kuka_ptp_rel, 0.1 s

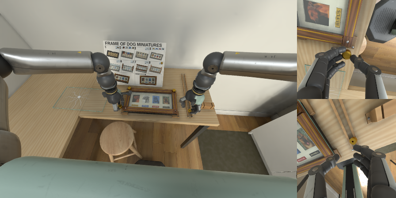R joints 99 41 -113 110 -71 2 -93, 485 -206 79, -1 1 -100, -34 -94 -1, 36, tips 0 -28 145, 23 26 147, 0 26 147, -23 26 147. L joints 96 44 -111 114 -72 -4 165, 473 213 69, 3 0 -100, -99 -11 -3, 18, tips 0 18 144, 23 -10 146, 0 -17 147, -23 -9 146. Torso joints 710. Base. Head 4 54. Camera 128 5 646, 58 4 -82, 7 -100 0

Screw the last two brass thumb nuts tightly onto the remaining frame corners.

R: PTP_REL {A1 0.40, A2 0.07, A3 -0.62, A4 -0.61, A5 0.35, A6 0.37, A7 9.42}
R: GRIP(36.1)
L: GRIP(2.6)
